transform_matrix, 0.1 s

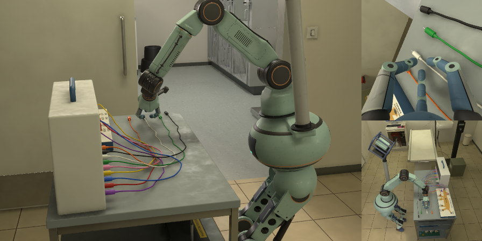R 508 -62 42, 14 -68 -72, -15 70 -70, 23, tips 0 -19 147, 17 10 147, -17 10 146. Base. Camera 329 1868 621, 2 -95 -30, -100 -1 -1
matrix: -0.979 -0.152 0.138 0.508 -0.206 0.703 -0.681 -0.062 0.006 -0.695 -0.719 0.042; gripper: 0.023; thumb: 0.000 -0.019 0.147; index: 0.017 0.010 0.147; middle: -0.017 0.010 0.146
base: 0.000 0.000 0.000

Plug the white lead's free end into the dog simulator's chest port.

matrix: -0.969 -0.183 0.168 0.514 -0.248 0.695 -0.675 -0.076 0.006 -0.695 -0.719 0.034
